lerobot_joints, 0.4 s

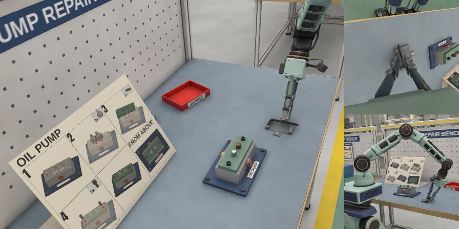R joints 40 55 -20 86 34 72 104, 366 -313 42, 0 50 -87, -2 87 50, 17. Torso joints 359. Base. Camera 194 620 702, 47 -68 -57, -86 -50 -11
{"j1.pos": 40.0, "j2.pos": 54.6, "j3.pos": -19.9, "j4.pos": 85.9, "j5.pos": 34.1, "j6.pos": 72.3, "j7.pos": 103.9, "grip.pos": 13, "t1.pos": 358.9, "forward.pos": 0.0, "left.pos": 0.0, "turn_left.pos": 0.0}

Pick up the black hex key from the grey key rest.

{"j1.pos": 39.4, "j2.pos": 55.4, "j3.pos": -19.5, "j4.pos": 86.9, "j5.pos": 34.8, "j6.pos": 70.4, "j7.pos": 103.6, "grip.pos": 13, "t1.pos": 358.9, "forward.pos": 0.0, "left.pos": 0.0, "turn_left.pos": 0.0}
